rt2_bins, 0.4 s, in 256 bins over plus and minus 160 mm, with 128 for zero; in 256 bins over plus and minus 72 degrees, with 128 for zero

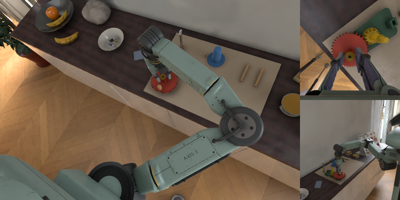R 652 126 84, 0 0 -100, 83 -55 0, 32. Base. Camera 368 -155 816, 20 35 -92, 48 -85 -21

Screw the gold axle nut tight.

0 128 128 128 128 128 213 186 128 128 128
